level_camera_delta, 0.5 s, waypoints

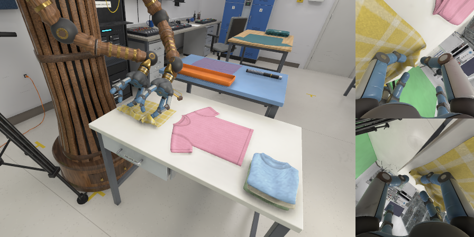R -244 484 833, -39 63 -68, 87 0 -50, 50, tips 0 -35 179, 34 1 177, 0 35 179, -116 0 177. L -106 477 740, -40 61 -69, 87 0 -50, 49, tips 0 34 179, 44 0 180, 0 -35 178, -116 0 177. Base. Camera 1231, 4 57 82, 100 -6 0

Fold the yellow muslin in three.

R502483503507500497501t500500500i511499503m500500500r500500500 L504483505507500496501t500500500i499501499m500500500r501500500 B500500500
